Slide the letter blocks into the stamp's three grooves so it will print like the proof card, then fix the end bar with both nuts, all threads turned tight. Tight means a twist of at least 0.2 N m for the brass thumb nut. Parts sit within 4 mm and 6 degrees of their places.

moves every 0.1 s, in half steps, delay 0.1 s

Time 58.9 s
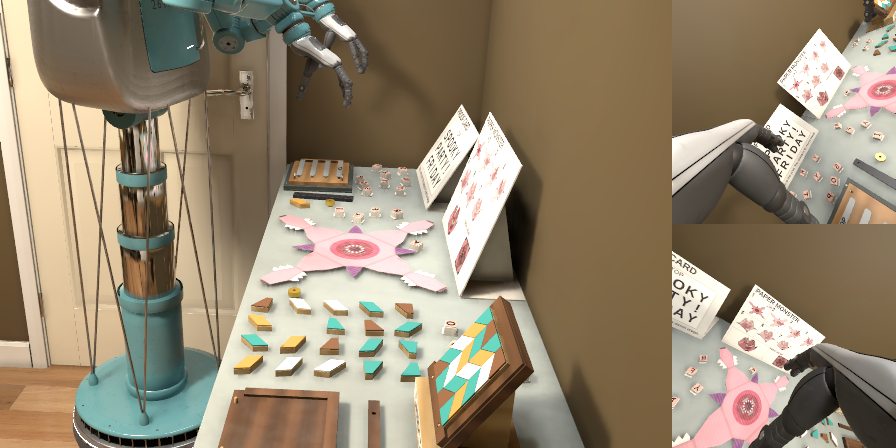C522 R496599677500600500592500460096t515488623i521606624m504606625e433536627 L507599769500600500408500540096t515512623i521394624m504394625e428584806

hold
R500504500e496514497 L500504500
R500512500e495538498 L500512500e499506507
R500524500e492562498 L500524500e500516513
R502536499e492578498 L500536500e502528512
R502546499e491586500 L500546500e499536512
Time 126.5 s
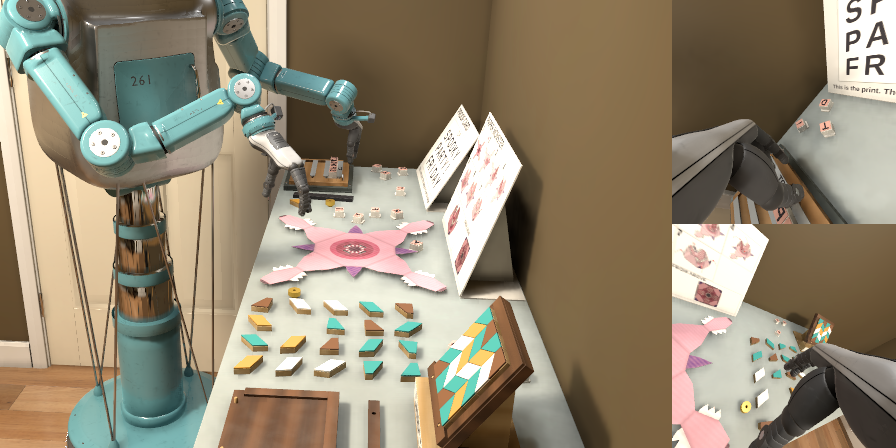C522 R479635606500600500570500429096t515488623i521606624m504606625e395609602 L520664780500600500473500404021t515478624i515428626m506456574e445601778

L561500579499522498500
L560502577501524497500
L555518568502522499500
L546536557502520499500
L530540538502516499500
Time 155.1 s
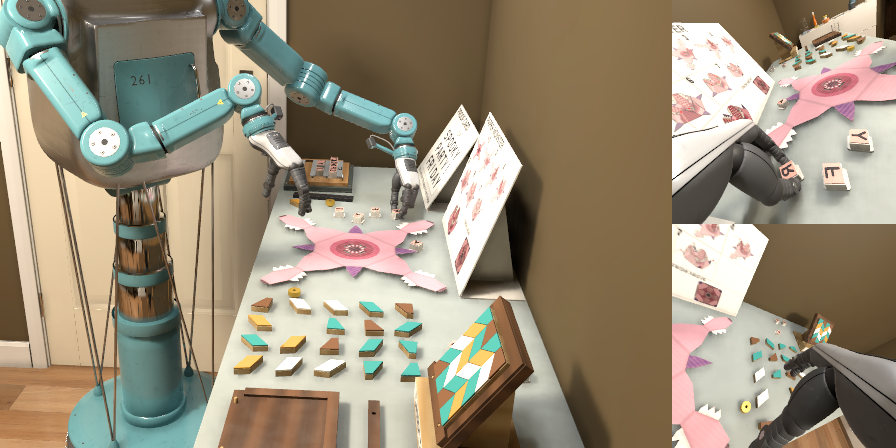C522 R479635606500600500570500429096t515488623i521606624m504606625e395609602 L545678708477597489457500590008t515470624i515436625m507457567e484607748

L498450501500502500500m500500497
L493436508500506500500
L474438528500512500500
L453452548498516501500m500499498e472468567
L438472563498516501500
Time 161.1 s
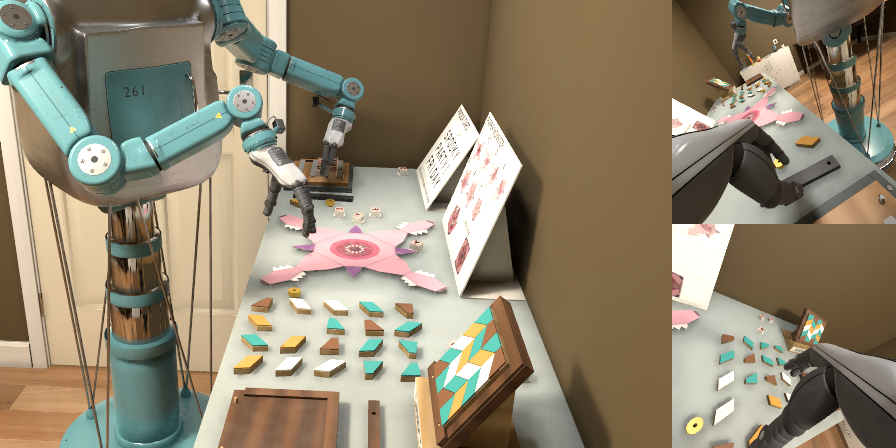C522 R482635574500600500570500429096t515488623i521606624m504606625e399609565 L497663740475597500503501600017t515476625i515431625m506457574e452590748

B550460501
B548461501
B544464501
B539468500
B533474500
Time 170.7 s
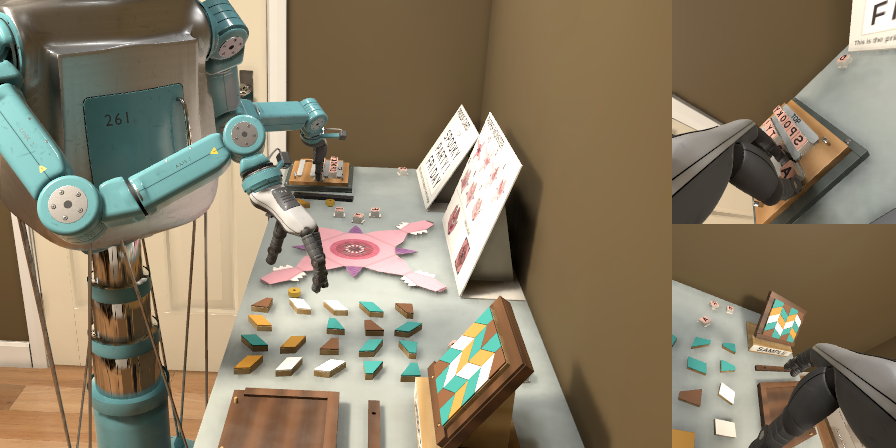C522 R487635527500600500570500429096t515488623i521606624m504606625e404609522 L493673764500600500494500400010t516471624i516437625m507455563e439611690

L501504540t501500500i500499500
L499502528t501501500i501498500
Lt501501500i501498500
L499502503t500502500i500498500
Lt500503500i500497500
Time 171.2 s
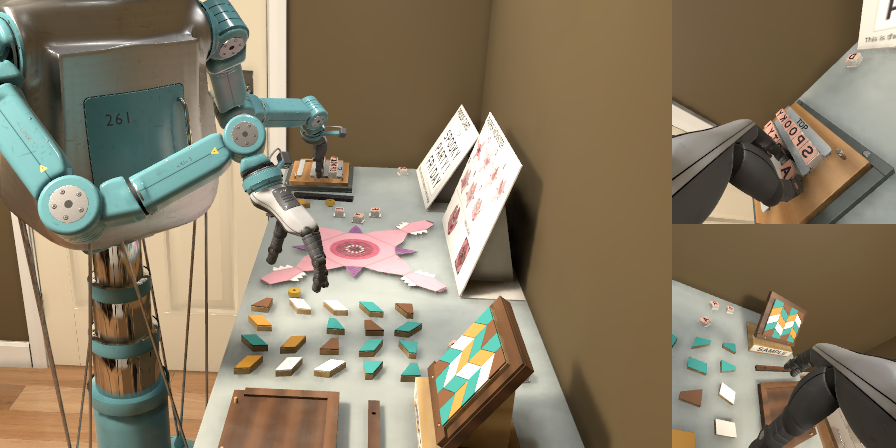C522 R487635527500600500570500429096t515488623i521606624m504606625e404609522 L493674769500600500495500400013t516473625i516434625m507455563e442609693

hold
hold
hold
hold
L500478500
L500456500i500498500
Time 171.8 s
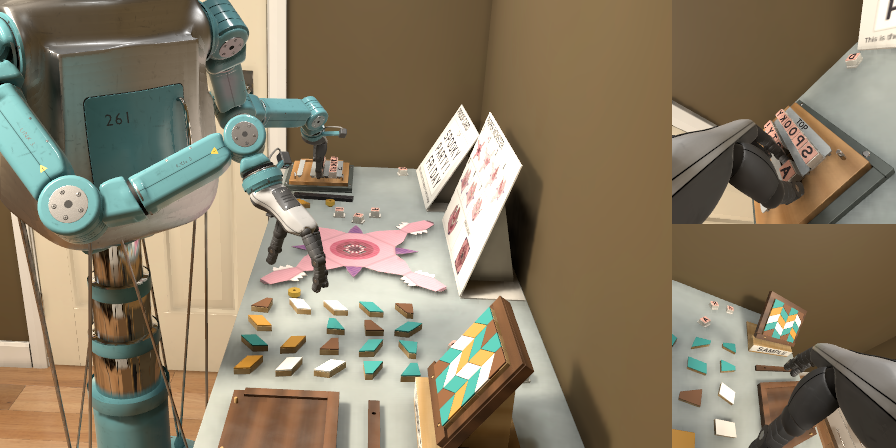C522 R487635527500600500570500429096t515488623i521606624m504606625e404609522 L493672769500600500495500400017t516475625i516432625m507455563e442609693

L500450500t499500500i499499500m500501504e480484513
L500458500m500502507
L498476501m500502507
L500492500m500500506
Lm500500502
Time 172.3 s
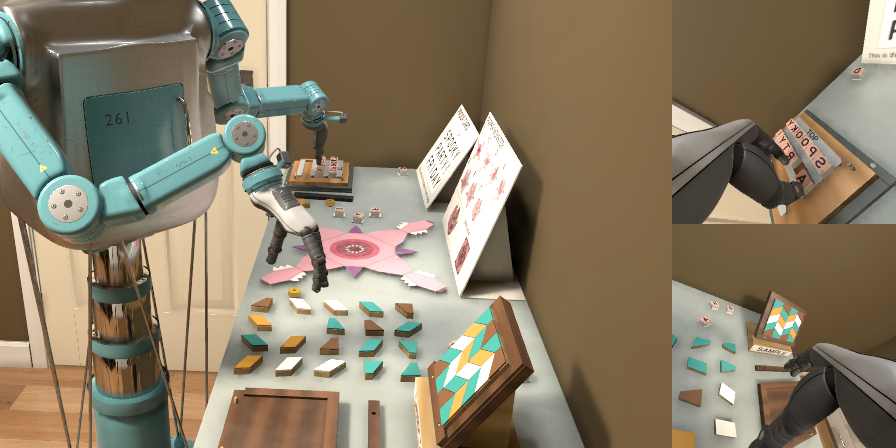C522 R487635527500600500570500429096t515488623i521606624m504606625e404609522 L493664769500600500495500400016t515475625i515431625m507457570e438606695

Lm500500502
Lm499500502
R500498500
Re504508498 L500498500m500500502e499506503
Re507514496 Le497512504
Re511520494 Le496518505
Re512522493 Le496520505
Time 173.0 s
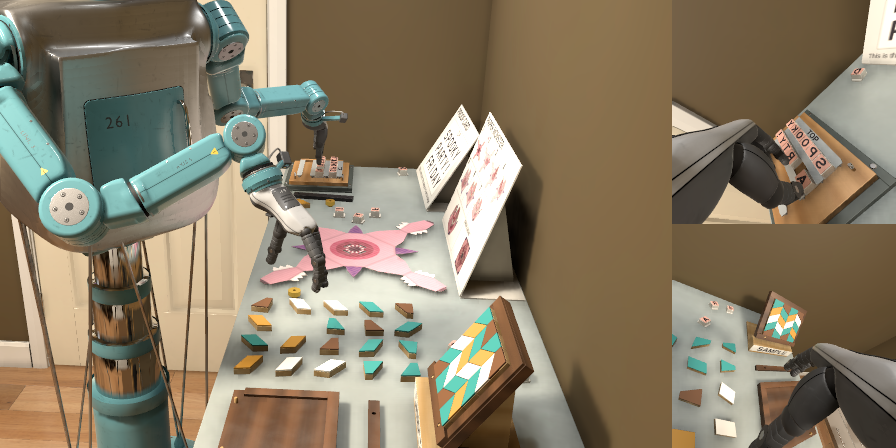C522 R487635527500600500570500429096t515488623i521606624m504606625e405612521 L493663770500600500495500400016t515475625i515431625m506457574e438608696

R500498500e515526494 Le496522505
Re519526492 Le496524505
Re520528491 Le497526504
Re521528493 L500500500e498526505
Re521528493 Le498524505
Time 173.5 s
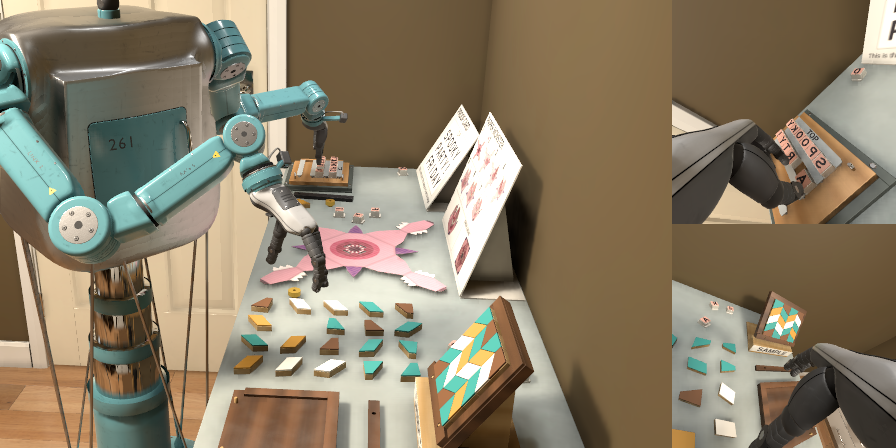C522 R487635527500600500571500429096t515488623i521606624m504606625e409619519 L493663769500600500495500400016t515475625i515431625m507457574e436615696

Re521528493 Le500524504
Re521526493 Le500522504
Re520522494 Le502520504
R500500500e518520495 Le502516504
R500502500e514516497 Le502514504
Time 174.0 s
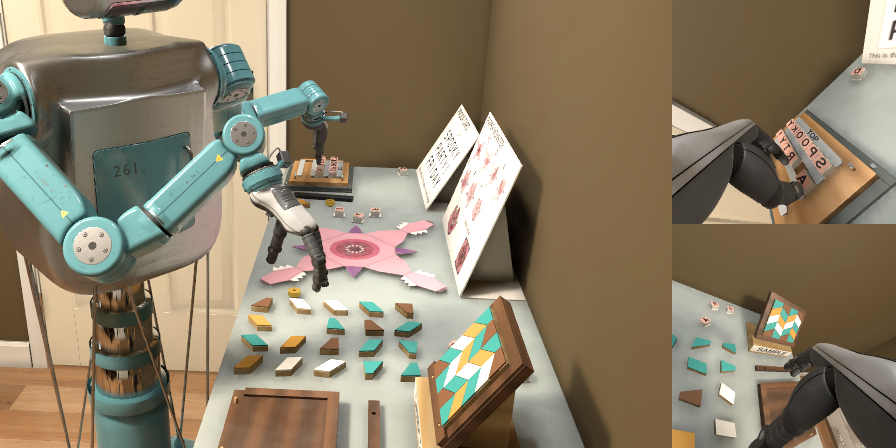C522 R487634527500600500571500429096t515488623i521606624m504606625e414626518 L493663770500600500495500400016t515475625i515431625m507457574e436621697

Re510512497 L500502500e503510501
Le503508501
hold
hold
hold
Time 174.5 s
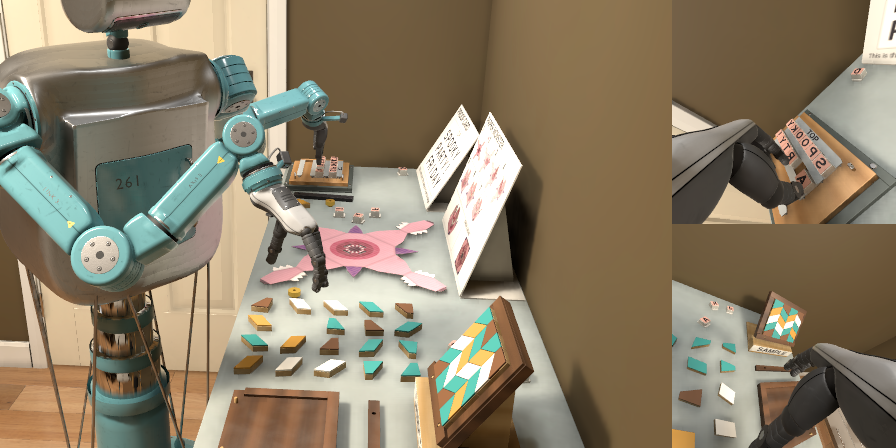C522 R487635527500600500570500429096t515488623i521606624m504606625e416627517 L493663770500600500495500400016t515475625i515431625m507457574e436622697

B502498498
B509492492
B519482483
B529473474
B536465467
